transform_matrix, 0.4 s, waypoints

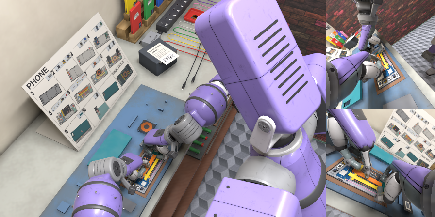R 410 -64 16, -3 7 -100, 100 -4 -3, 10, tips 17 29 107, 18 63 108, 7 44 65, -10 42 58. L 422 49 31, 0 2 -100, 0 100 2, 0, tips 33 -78 94, 29 -110 121, 5 -40 64, -10 -38 59. Base. Camera 86 478 1057, 30 -55 -78, -88 -47 0
right matrix: 0.044 0.999 -0.027 0.410 0.996 -0.042 0.074 -0.064 0.073 -0.030 -0.997 0.016; gripper: 0.010; thumb: 0.017 0.029 0.107; index: 0.018 0.063 0.108; middle: 0.007 0.044 0.065; ring: -0.010 0.042 0.058
left matrix: -1.000 -0.004 -0.002 0.422 -0.004 1.000 0.024 0.049 0.001 0.024 -1.000 0.031; gripper: 0.000; thumb: 0.033 -0.078 0.094; index: 0.029 -0.110 0.121; middle: 0.005 -0.040 0.064; ring: -0.010 -0.038 0.059
base: 0.000 0.000 0.000

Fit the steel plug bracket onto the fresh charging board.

right matrix: 0.044 0.999 -0.022 0.409 0.997 -0.043 0.057 -0.077 0.056 -0.024 -0.998 0.034; gripper: 0.012; thumb: 0.017 0.028 0.107; index: 0.017 0.066 0.108; middle: 0.007 0.043 0.073; ring: -0.010 0.040 0.065
left matrix: -1.000 -0.005 0.000 0.422 -0.005 0.999 0.037 0.049 0.000 0.037 -0.999 0.028; index: 0.029 -0.112 0.121; middle: 0.005 -0.040 0.063
